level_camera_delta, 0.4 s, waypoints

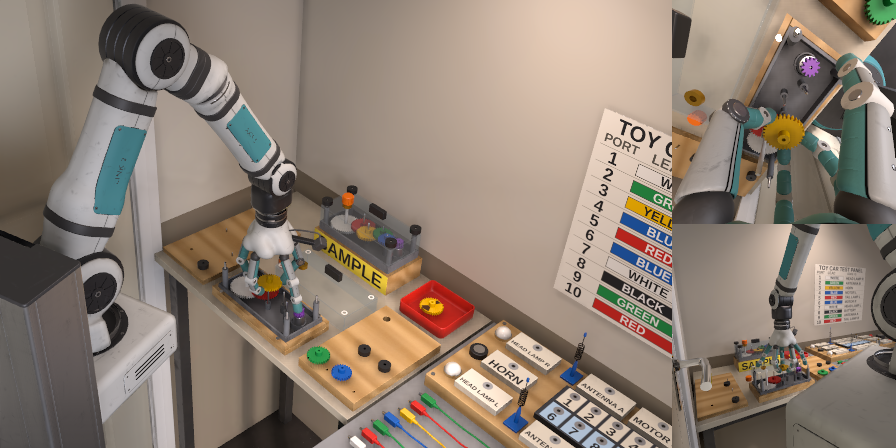R -61 1041 1269, 0 100 -1, -94 0 -35, 41, tips 0 -28 146, 90 -29 144, 17 23 146, -16 23 146, -97 -32 142. Base. Camera 1928, 4 58 82, 100 -7 0

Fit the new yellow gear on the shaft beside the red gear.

R500506500500500500485t500511495i500500500m494491496r506491496l497499498
